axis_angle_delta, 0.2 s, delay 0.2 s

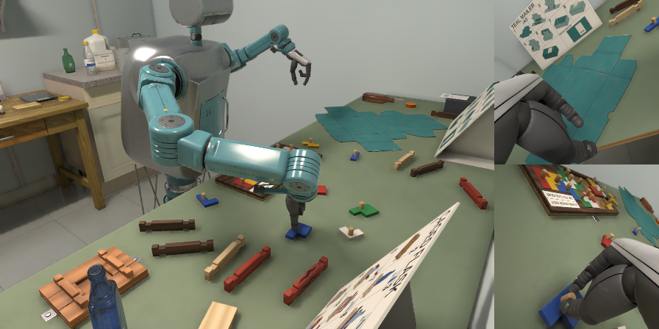R 531 -375 812, -1 0 -100, -11 99 0, 1, tips 15 36 125, 16 59 126, 7 44 71. L 381 439 974, 0 0 -100, -100 0 0, 12, tips 15 -27 125, 15 -66 126, 6 -44 74. Base. Camera 657 -1071 1310, -30 85 -43, 95 32 -3

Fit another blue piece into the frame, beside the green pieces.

right position: -2.0 3.4 4.2; rotation: -0.08 -0.21 -0.98 0.6; gripper: 0.0; thumb: 0.1 0.5 -0.1; index: 0.1 -0.4 -0.1; middle: 0.0 0.0 -0.2
left position: 0.0 0.0 0.0; gripper: 1.3; thumb: 0.0 0.0 0.0; index: 0.0 0.0 0.0; middle: 0.0 0.0 0.0
